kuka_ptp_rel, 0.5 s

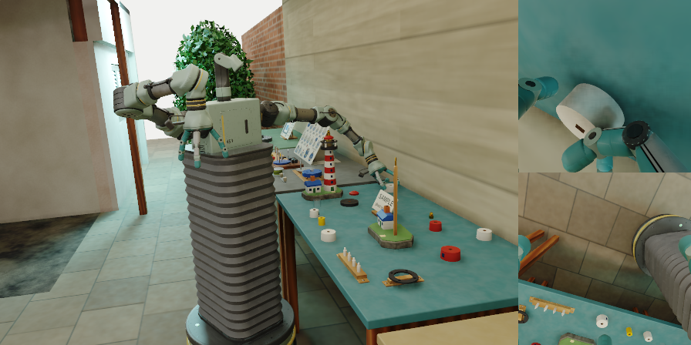R joints 129 57 -114 89 -113 124 25, 474 -397 391, 0 0 -100, -78 63 0, 142, tips 0 -82 147, 71 41 147, -71 41 147. L joints 51 83 -114 50 7 44 62, 339 742 13, 62 -6 -79, -78 7 -62, 76, tips 0 -27 107, 48 -28 147, -48 -28 147. Torso joints 416. Base. Camera 1610 -1044 643, -77 59 -23, 62 78 -7

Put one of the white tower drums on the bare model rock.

L: PTP_REL {A1 -0.03, A2 -0.06, A3 -0.02, A4 -0.11, A5 0.03, A6 0.07, A7 -0.02}
L: GRIP(61.5)
L: SET_thumb({thumb_x 0.0, thumb_y 0.3, thumb_z -2.7})
L: SET_index({index_x -12.8, index_y 7.8, index_z 0.0})
L: SET_middle({middle_x 12.3, middle_y 7.2, middle_z 0.0})
